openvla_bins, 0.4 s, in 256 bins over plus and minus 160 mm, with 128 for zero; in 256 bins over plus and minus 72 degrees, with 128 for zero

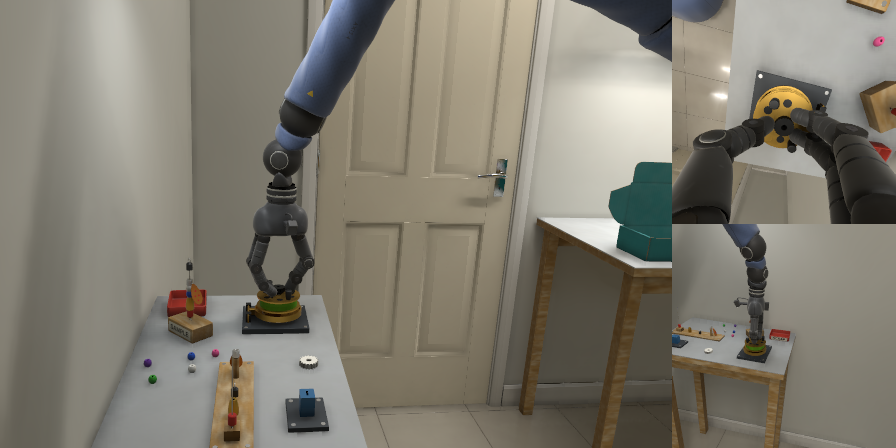R -118 125 1183, -5 97 25, -95 3 -31, 19, tips 0 -24 177, 15 18 178, -15 18 178. Base. Camera 505, 5 -97 -25

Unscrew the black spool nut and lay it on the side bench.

128 128 128 131 71 114 1 128 134 126 128 125 126 128 126 126 128 128 128
